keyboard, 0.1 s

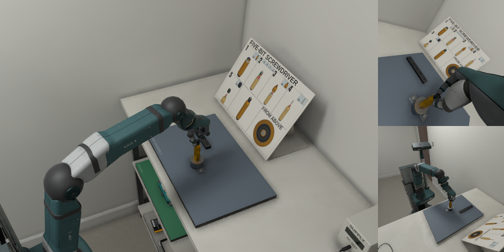R 39 930 958, 0 100 0, 77 0 64, 3, tips 13 34 125, 16 60 125, 7 45 70. Camera 1068, 1 67 74, 100 -1 0

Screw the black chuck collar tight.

> z6
